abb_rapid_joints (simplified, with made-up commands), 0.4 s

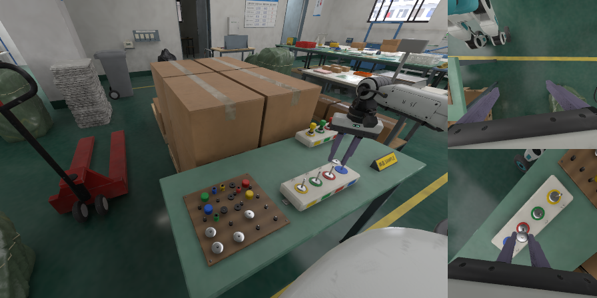R joints 74 97 -75 76 -88 90 -137, 305 -677 118, 0 1 -100, 90 44 0, 32. L joints 141 60 -124 101 -65 97 -144, 417 342 281, 0 0 -100, 0 100 0, 128. Torso joints 351. Base. Camera 141 -50 528, 66 -46 -59, -58 -82 0
T_ROB_R: MoveAbsJ [74.4,97.2,-75.3,75.6,-87.5,89.8,-137.4], v10, fine, tool0;
T_ROB_R: g_MoveTo 32.0;
T_ROB_L: MoveAbsJ [140.8,59.8,-123.6,101.3,-64.7,97.3,-144.2], v10, fine, tool0;
T_ROB_L: g_MoveTo 128.0;
Set_torso [351.1];
Set_base [0.0,0.0,0.0];

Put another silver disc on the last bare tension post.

T_ROB_R: MoveAbsJ [72.7,91.5,-74.1,55.4,-88.8,89.2,-150.0], v300, fine, tool0;
T_ROB_R: g_MoveTo 27.0;
